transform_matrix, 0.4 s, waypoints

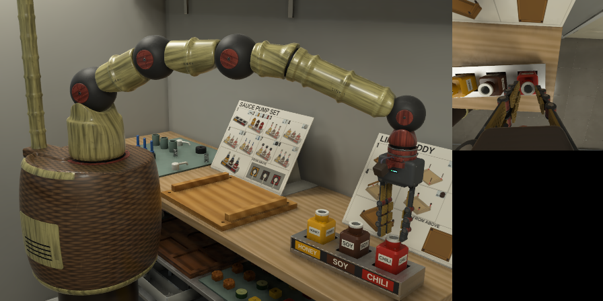R 216 -814 144, 0 1 -100, -21 -98 -1, 36. Base. Camera -938 -1148 664, 78 56 -28, 58 -82 0
matrix: 0.977 -0.214 0.001 0.216 -0.214 -0.977 0.005 -0.814 -0.001 -0.005 -1.000 0.144; gripper: 0.036
base: 0.000 0.000 0.000

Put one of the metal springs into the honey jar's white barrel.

matrix: 0.973 -0.231 -0.007 0.224 -0.231 -0.973 0.002 -0.798 -0.008 -0.001 -1.000 0.172
